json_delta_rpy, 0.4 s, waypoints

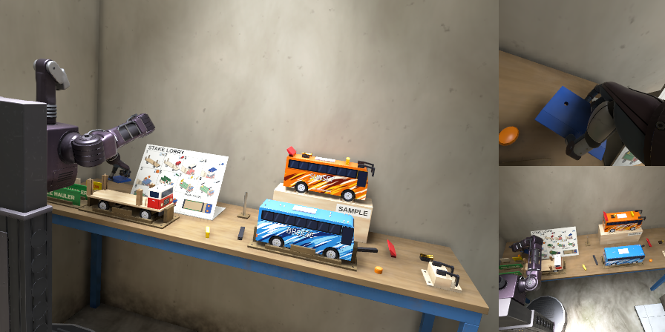R 539 40 862, 6 14 -99, 89 -46 -1, 42, tips 13 2 98, 13 74 95, 5 38 53, -9 36 47, -18 35 43. Base. Camera -965 -1005 1358, 95 25 -20, 28 -95 11

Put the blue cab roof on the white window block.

{"arm": {"position": {"x": -3.0, "y": 2.3, "z": 7.6}, "rotation": {"roll": -0.3, "pitch": 0.4, "yaw": 4.2}, "grip": 0.32, "thumb": {"thumb_x": 3.0, "thumb_y": 20.0, "thumb_z": -2.0}, "index": {"index_x": 1.6, "index_y": -16.8, "index_z": -2.7}, "middle": {"middle_x": 0.0, "middle_y": 0.1, "middle_z": 0.0}, "ring": {"ring_x": -0.3, "ring_y": -0.6, "ring_z": 0.5}, "little": {"little_x": 0.5, "little_y": -0.8, "little_z": 0.9}}}
